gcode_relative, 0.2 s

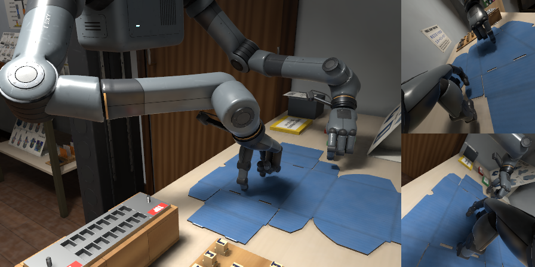R 471 -87 25, 0 -1 -100, 22 98 -1, 45, tips 17 5 121, 27 87 122, 6 44 75, -13 40 67. L 593 136 20, 3 -15 -99, -27 95 -16, 21, tips 17 -20 107, 26 -72 109, 6 -44 75, -13 -40 67. Base. Camera 718 -705 376, -51 79 -34, 84 54 -1

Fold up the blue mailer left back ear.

T1 G91 G1 X-0.3 Y-0.1 Z-10.9 A0.0 B0.0 C0.0 S44.4
T2 G91 G1 X0.1 Y-2.5 Z-16.2 A1.9 B0.7 C-0.1 S21.6
